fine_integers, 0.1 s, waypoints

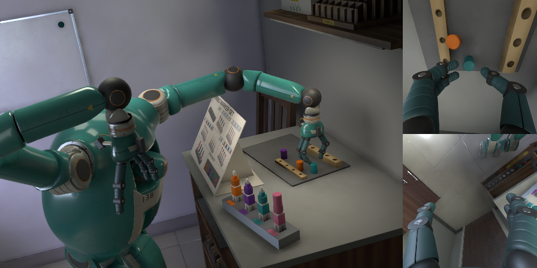R 307 -314 346, 0 0 -100, 0 100 0, 126, tips 0 -75 146, 12 74 147, -12 74 147. L 575 441 70, -1 0 -100, 73 68 0, 40, tips 0 29 145, 12 -28 146, -12 -28 146. Base. Camera 861 -1082 832, -40 84 -37, 92 37 -14
30686,-31448,34600,-9,31392,37,12610,0,-7489,14559,1151,7363,14674,-1152,7363,14674,57535,44130,7034,-12503,-28739,34,3953,0,2871,14501,1152,-2824,14616,-1151,-2761,14604,0,0,0

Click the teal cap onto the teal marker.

30615,-31387,34606,-9,31392,37,12610,0,-7487,14560,1151,7360,14675,-1151,7360,14675,57534,44129,6701,-12505,-28740,34,3927,0,2828,14507,1151,-2768,14607,-1152,-2808,14597,-6,9,1
